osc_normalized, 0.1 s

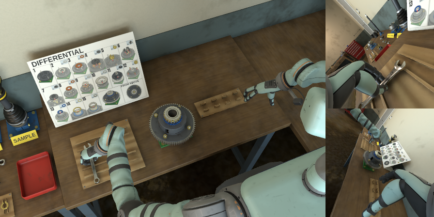R 379 -159 216, 0 0 -100, 58 82 0, 81, tips 13 -8 104, 18 86 105, 4 86 105. L 474 480 26, 3 7 -100, -6 -100 -7, 10, tips 13 -28 104, 17 -51 105, 3 -50 106. Base. Camera -74 382 1180, 49 -18 -85, -37 -93 -1

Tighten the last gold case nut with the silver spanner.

[0.000, 0.000, 0.000, 0.000, 0.000, 0.000, -0.99, 0.000, 0.000, 0.000, 0.000, 0.000, 0.000, 0.000, 0.000, 0.000, 0.001, -0.002, 0.006, 0.000, 0.000, 0.000, 1.00, 0.000, 0.000, 0.000, 0.000, 0.000, 0.000, 0.000, 0.000, 0.000, 0.000, 0.000, 0.000]
